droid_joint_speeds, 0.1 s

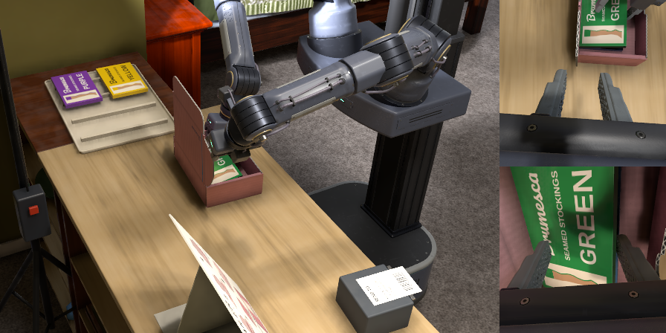R joints -3 78 37 82 91 -58 -4, 537 48 767, 27 -2 -96, -96 7 -27, 70. L joints 26 62 33 43 -13 85 -100, 626 243 939, -6 -60 -80, -100 9 0, 34. Torso joints 514. Base. Camera 1226 1353 1870, -41 -68 -61, -87 49 4

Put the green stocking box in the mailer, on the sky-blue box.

[-0.03, 0.02, -0.05, 0.07, -0.03, 0.01, 0.04, 0.37, 0.00, -0.01, 0.00, 0.01, 0.00, -0.01, 0.00, 0.69, 0.001, 0.000, 0.000, 0.00]
